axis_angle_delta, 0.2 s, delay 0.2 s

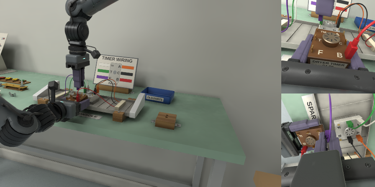R 457 6 93, 3 0 -100, 97 -22 3, 11. L 421 -4 30, 97 -22 -7, -22 -97 0, 62. Base. Camera -301 -258 309, 95 1 -30, 3 -100 7

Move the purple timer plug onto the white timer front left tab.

right position: 2.9 -0.8 -1.3; rotation: 0.03 1.00 -0.01 1.4; gripper: 0.0
left position: 0.0 0.0 0.0; rotation: 0.27 -0.60 -0.75 0.1; gripper: 5.2
base: 0.0 0.0 0.0
